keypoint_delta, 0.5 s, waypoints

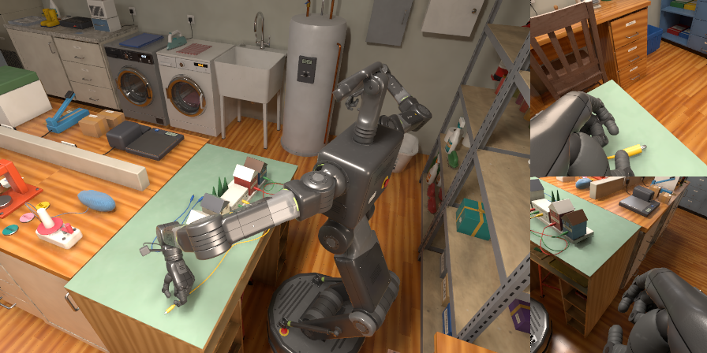R 467 733 1440, -7 92 -40, -99 0 16, 8, tips 18 30 106, 18 64 108, 6 43 74, -10 40 66, -22 39 60. L -285 969 542, -30 88 -37, -78 0 63, 11, tips 18 -28 106, 18 -65 108, 7 -44 74, -10 -41 66, -21 -40 59. Base. Camera 1865, 1 63 78, 100 -2 0

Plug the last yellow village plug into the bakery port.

R500500500504499499495499501t500499500i500500500m500500500r500500500l500500500 L497540491497500503496500501t500500500m500500500r500500500l500500500 B500500500
